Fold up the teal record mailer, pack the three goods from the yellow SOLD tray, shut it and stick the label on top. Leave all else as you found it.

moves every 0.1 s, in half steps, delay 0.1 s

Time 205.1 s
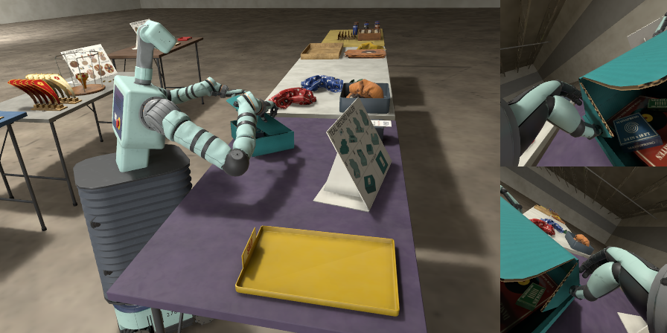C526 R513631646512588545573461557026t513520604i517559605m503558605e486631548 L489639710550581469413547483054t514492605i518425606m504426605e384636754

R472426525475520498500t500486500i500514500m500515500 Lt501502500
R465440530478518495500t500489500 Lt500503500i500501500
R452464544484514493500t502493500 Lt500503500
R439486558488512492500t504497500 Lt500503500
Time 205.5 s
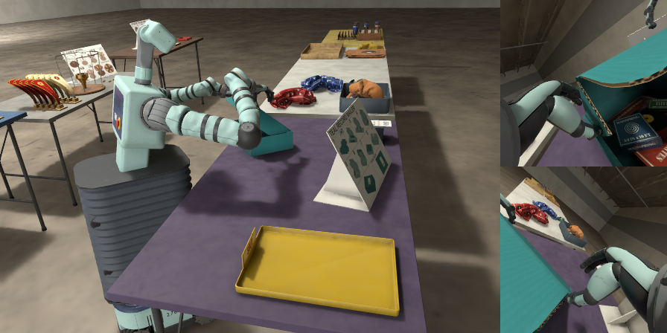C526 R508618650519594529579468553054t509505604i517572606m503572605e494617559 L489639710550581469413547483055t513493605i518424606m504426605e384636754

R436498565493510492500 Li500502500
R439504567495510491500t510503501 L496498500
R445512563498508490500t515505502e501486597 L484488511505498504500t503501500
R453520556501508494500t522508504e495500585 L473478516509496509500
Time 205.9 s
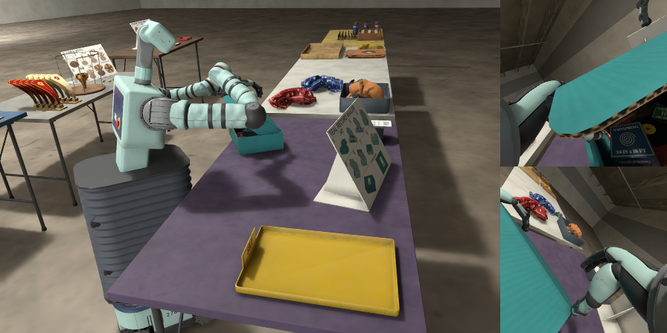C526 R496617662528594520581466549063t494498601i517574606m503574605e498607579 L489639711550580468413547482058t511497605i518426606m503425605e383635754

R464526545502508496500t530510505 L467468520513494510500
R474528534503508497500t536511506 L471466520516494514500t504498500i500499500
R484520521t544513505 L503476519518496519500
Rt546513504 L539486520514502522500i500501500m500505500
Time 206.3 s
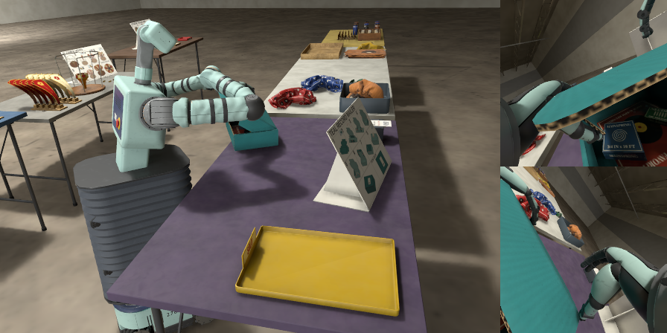C526 R489621671533593516580463547061t486500598i517574606m503574605e497605593 L482634718546585473411543484062t511497604i518425605m503422605e378626758

Rt545513502 L569492522513506525500t504498500i500503500
Rt540513500 L586498528514508528500t504498500i499505500m498511500
R501510507506504501500t533512498 L591502527515508531500i499507500m498514500
Rt527508497 L593508522517508532500i497509501m495518501
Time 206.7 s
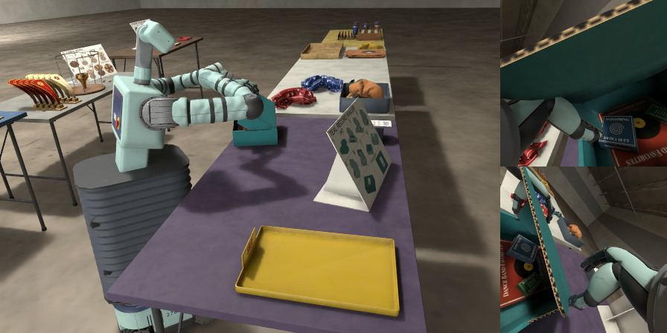C526 R488621672533593516580463547052t510509603i517574606m503574605e497605594 L495632725534590474406534493067t513496604i520420605m508414604e391620758

Rt521501498 L593516507520506533500i496512501m493522500
Rt517492499 L593524489525506533500i496513501m492524500
Rt503486502 L588530469527504532500t502497501m494523499
Rt483488503i501497500 L581524457524506526500m499504500
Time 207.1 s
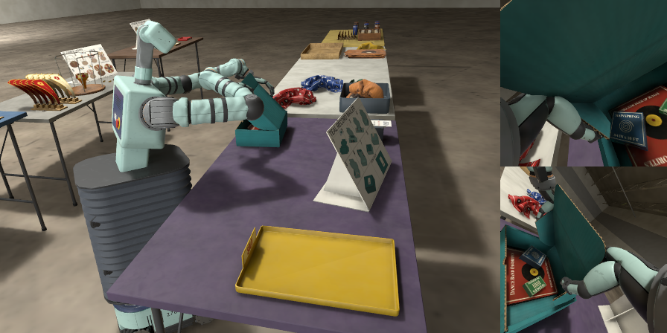C526 R489622673534593517581462544048t536515601i516577605m503574605e497606595 L517635728515596477402517508056t514496604i519422605m502433604e419615744

Rt478491503i502496500 L567536442521506521500t501498501i496512501m501492501
R496500498 L554532432518504514500i499501500m502489501
Rt492498500 L543534423514504508500t499500500i501496500
L539536419511504505500t499501500i501495500
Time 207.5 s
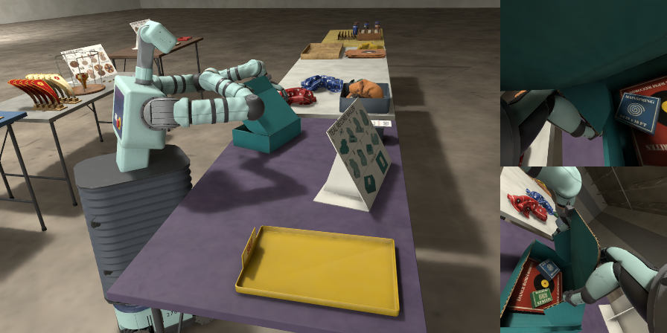C526 R489623673534593518581462544057t515505605i517574605m503574605e497606595 L530643717502599486401504515052t515494605i516430605m503428605e436612727

L535534421509504504500i501497500
Ri502499501 L529530430510502502500t499502499
Rt499501500 L516518455
L505506478
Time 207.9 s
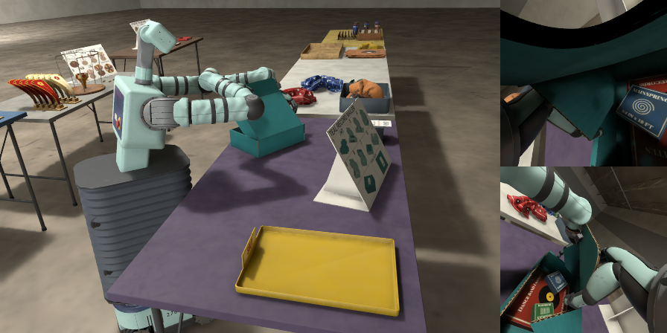C526 R489623672534592518581462544058t514503604i516574605m503574605e497606595 L537650704498599489402500519056t514494605i518426605m504426605e442612716

hold
Rt496502500 Lt500501500
Rt495503500i504498500
hold
Ri505498500 L497498492
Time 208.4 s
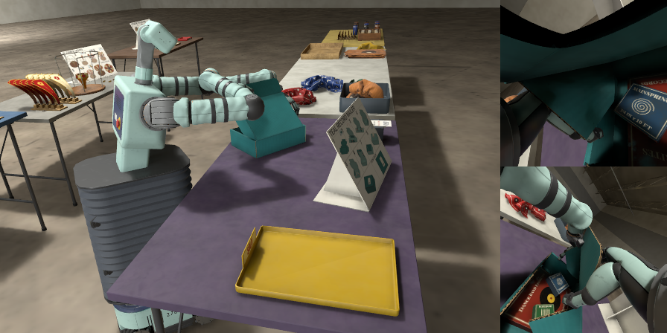C526 R489623672534592518582462543059t515503604i515575605m503574605e497606595 L538651702499599489402501519058t513496604i518426605m504426605e443612714

R495502502t494503500 L497510483
R496506500 L496524474
R497510501t494504500 L494528473t500500501
R499516502t493503500i506496500 L493524477
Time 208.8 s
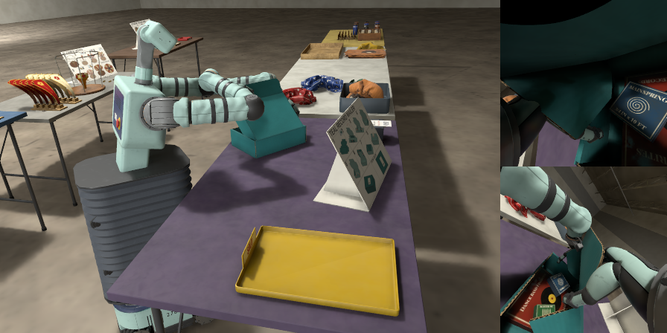C526 R489623672534592518582462542058t515504604i515575605m503574605e497606595 L538655699498599490402501519058t513496604i518426605m504426605e443614713

R502526505t492504500i507496500 L492516483t500499500
R506536507t491504500i508496500 L493508490
R511538509t490505500i508496501
R516534509i509495501
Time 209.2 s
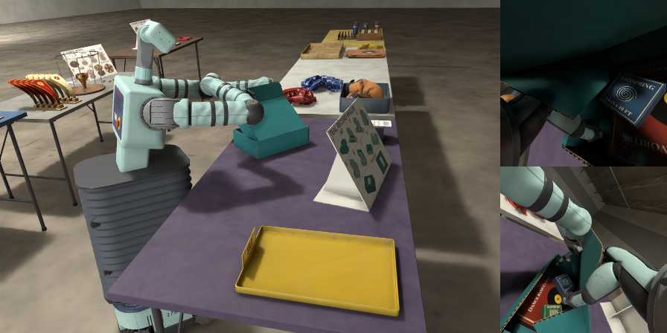C526 R491628673535592518582461541059t516503605i515575604m503574605e497610595 L536660698499599489402501519057t513495604i518425605m504426605e442617714

R519532511t489505500
R521532512t489506500 Li501506501
R515536511t489508500 L497488488506496505500i502511501
R509540509t489511500i509495502 Li502515502
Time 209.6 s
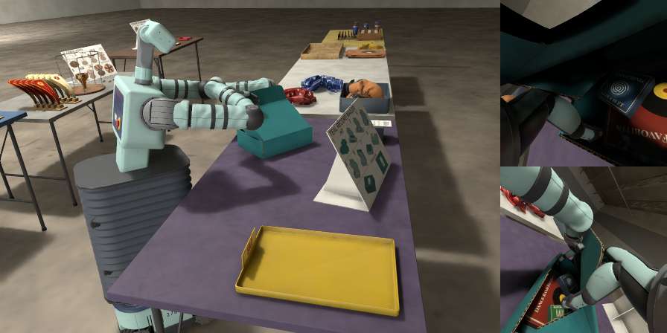C526 R495632675536592518582460541064t514498604i515575604m503574605e496615593 L537660698501599488402503520063t513495604i516414603m503425605e441618715

R498496499500500500500t489513500 L496496498500500500500i502519503
Rt489514500i509494502 L498496499i502521503
Rt491514500i509494501 Li503520502
Rt492514499 Li503519501
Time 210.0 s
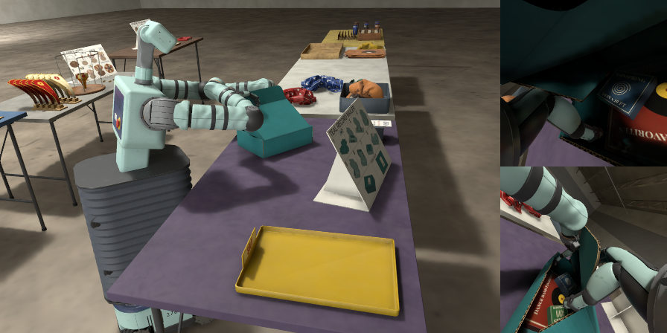C526 R495632675537591519582458538061t512500604i517574606m503574605e496616594 L537660699502599486402505520060t513495604i516420604m503426605e440619716

Rt492515499i508494500 Li503519501
Rt492515499 Li503520500
Li502521500
Rt492514500i508494500 L493498492i502522500
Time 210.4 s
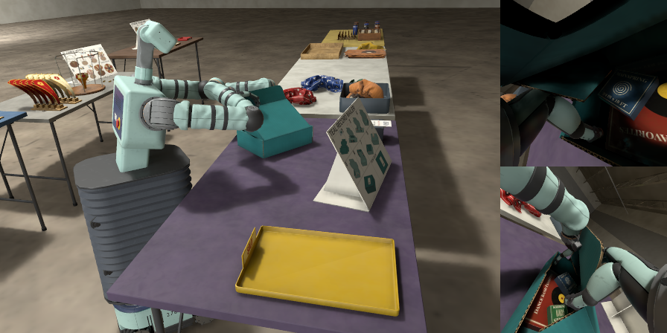C526 R495632674537591519583458538058t512504604i518575606m503574605e496616594 L537660699502599487402504519059t513495604i517421605m504426605e441618715

Li502523500
R493500497i508494499 L495496496
R485498489i508493499 L500494500i502524499
R479496484 L504492506i501523499
R475496482i506490500 L505492509
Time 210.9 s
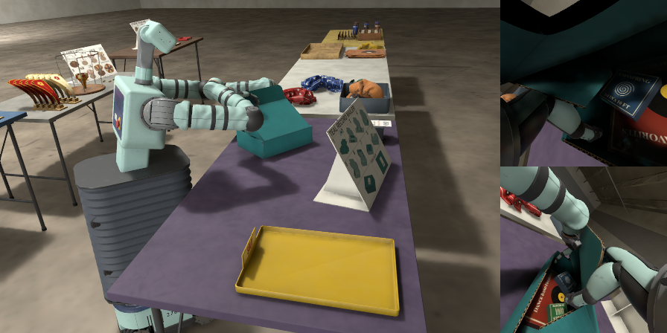C526 R494632673537591519583459538057t513506605i519577605m503574605e496616594 L538660700501599487402504519056t513495604i519428606m504426605e442617714

R476496480 L504490506i500510498
R480494482t493505499i504487501 L501486507i500501499
R488492482t494502499i503486501 L498482504i499486501
R498490479t494500500i502485501 L497476503i499483501
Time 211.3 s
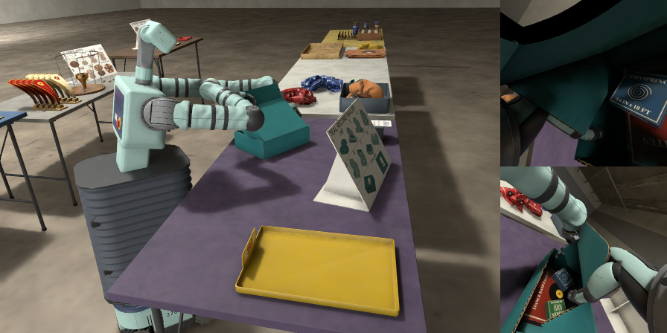C526 R490631669537591519582459539051t511513605i521579604m503574605e497615592 L540659702501599488402503520049t514497604i519445604m504426605e444613708

R504488476t494498500i502484501 L495472502t496496500i499486501
R508486473t495496499i501484500 L495468502
R507488475t495496499i499484500 L494468504t493494500i500497500
R505492480t496496499i498484500 L491470505t492493500
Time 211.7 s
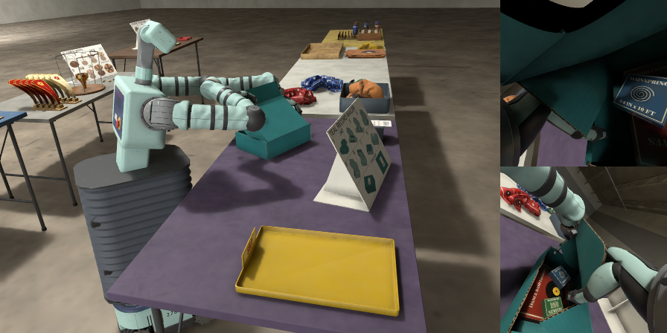C526 R493628664537591519582458539052t510510605i524575605m503574605e498613585 L541654703501599488402503519060t518499604i518427605m504426605e446609706

R500496489t496496499i497489499 L487474510t492493500
R498500495t497494499i498493499 L483480514t492494500
Rt498495499i498496499 L477484522t499500500
R496502498t499495500i498498500 L472486529t503502500
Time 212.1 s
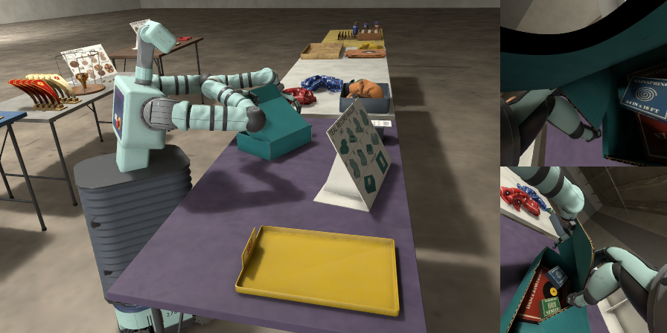C526 R494627663536591519582459541051t509507604i522566605m503574605e498613583 L540649706501599489402503520054t509492604i518426605m504426605e443610713

R496504498t500495500i498500501 L469486534t504503500
R497504497t501495500i498502501 L468484538
R497502497t501495499i498503500 L468482538
R496502498i497504500 L468478538500502500500
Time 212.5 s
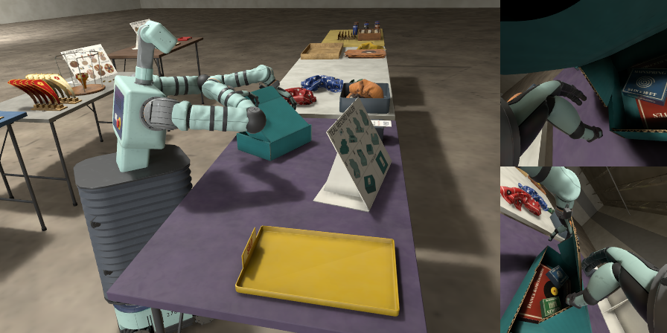C526 R494628662536591519582459541052t511506604i519567606m503574605e498614583 L534647714501599489402503520057t513495604i518426605m504426605e438613724

Rt501495500i498505500 L463470538499508502500
R494500499i500505500 L459462538499512502500
R493500501 L457456538500516500500
R495500502 L454456539499520502500
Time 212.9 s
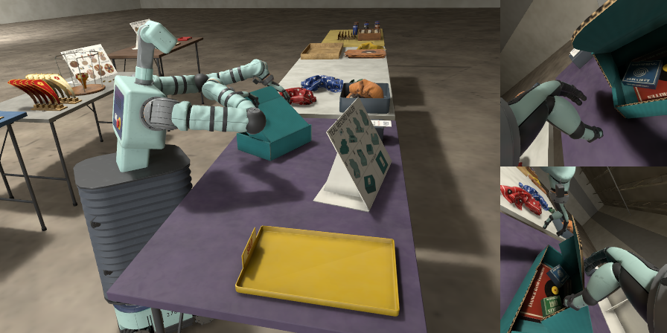C526 R493629662536591519582460541059t512502604i517572606m503574605e498614583 L528642721500599489403503525057t513495604i518426605m504426605e434612730

R497500503t500502500i501501500 L459458534499520502500
Rt501503500 L464462528497516501500
R496500500 L477476518499510502500
Ri501500499 L489488506
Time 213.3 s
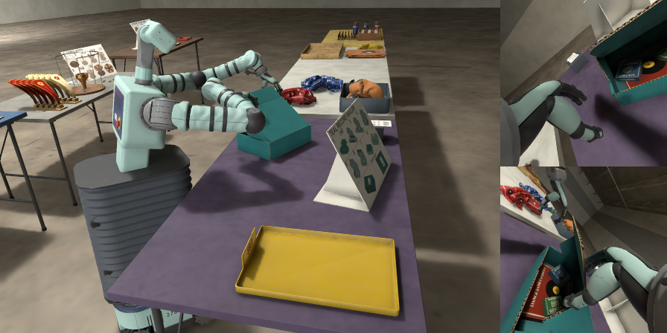C526 R493630663536591519582460541059t512503604i518574606m503574605e497615584 L519633729498599488407503538057t513495604i518426605m504426605e429610736

Rt500501500 L496494500500502500500
hold
hold
L489462486503506488500e490492513
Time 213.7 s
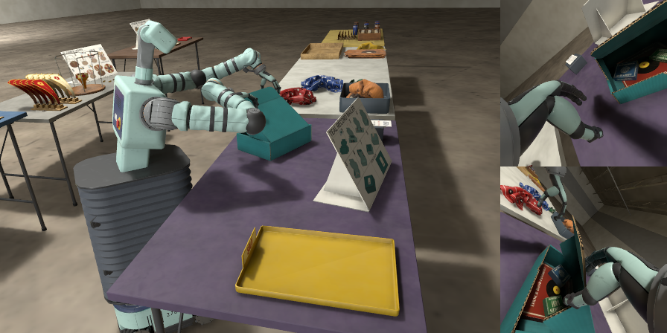C526 R493630663536591519582460541058t513504604i518575605m503574605e497615584 L518632730498599488408503540057t513495604i518426605m504426605e429609736

Ri500499501 L482424472504514476500e478488525
L479412464501520472500
R496496498 L478416457499520473500
L477432444495520478500
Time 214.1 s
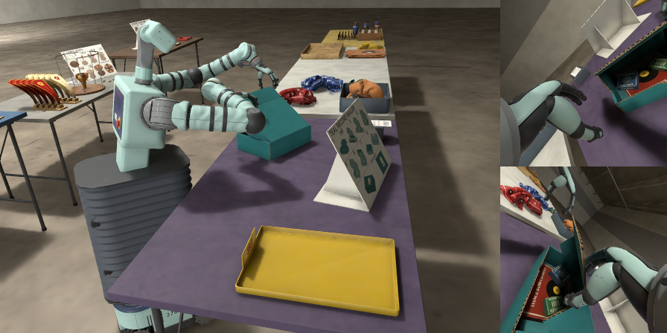C526 R493630663536591519582460541058t513504604i518575605m503574605e497615584 L516619726511599490414514548057t513495604i518426605m504426605e425607741

Ri500499500 L477448433492520483500
L478458418490518487500
Ri500499500 L477466409490516489500
L479478410491514491500
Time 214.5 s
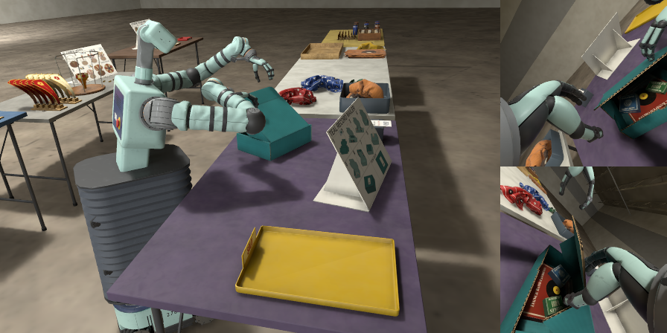C526 R493630663536591519582460541058t513504604i518574605m503574605e497615584 L511607709523596482425529559057t513495604i518426605m504426605e423609742

L483488416492512494500
Ri500499500 L485498421494510495500
L486508424495508496500
L488516433497506497500
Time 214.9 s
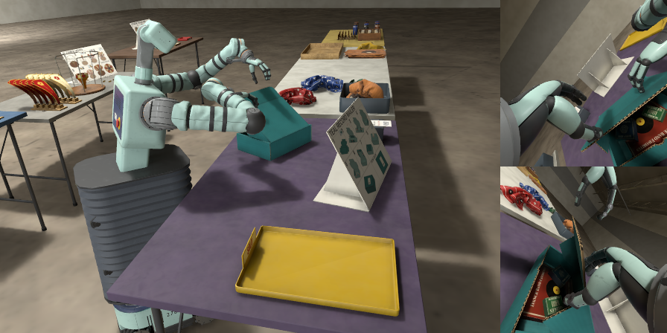C526 R493630663536591519582460541058t513504604i518574605m503574605e497615584 L508605692526594476431535563057t513495604i518426605m504426605e425611740

L490520445498506499500
L491520467498504499500
L493522486
Ri500499500 L493526501
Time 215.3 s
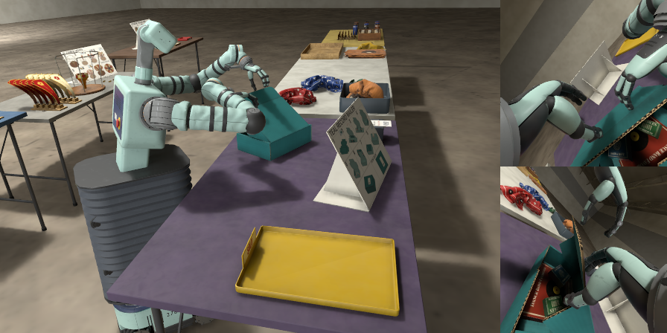C526 R493630663536591519582460541057t513504604i518574605m503574605e497615584 L506610681526593474434537565057t513495604i518426605m504426605e426615738

L490526507
L490524509
L490522507
L490520507
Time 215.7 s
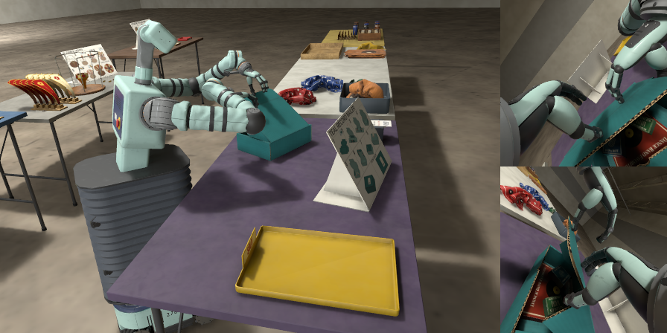C526 R493630663536591519582460541057t513504604i518574605m503574605e497615584 L505617682527593474434537565057t513495604i518426605m504426605e423621740

L490516507
Ri500501500 L491518505
L495518502
L496516500
